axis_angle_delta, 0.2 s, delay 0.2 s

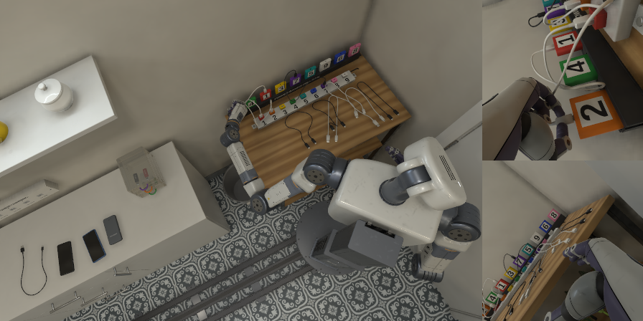R 346 -31 841, -3 100 2, 100 3 1, 96, tips 15 -12 123, 21 106 124, 4 106 125, -13 107 122, -28 104 102. L 303 720 936, 52 76 -39, -84 52 -12, 0, tips 15 -36 106, 18 -57 109, 7 -45 63, -10 -43 56, -22 -42 51. Base. Camera -270 212 2256, 23 25 -94, 42 -90 -13

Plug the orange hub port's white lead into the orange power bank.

right position: 0.0 0.1 0.0; rotation: -0.97 0.24 0.06 0.1; ring: 0.0 0.0 0.0
left position: 0.0 0.1 -0.4; rotation: -0.57 0.82 -0.01 0.3; gripper: 0.0; thumb: 0.4 -1.7 -0.9; index: 0.4 1.7 -1.2; middle: 0.0 0.0 0.0; ring: 0.0 0.0 0.0; little: 0.0 0.0 0.0
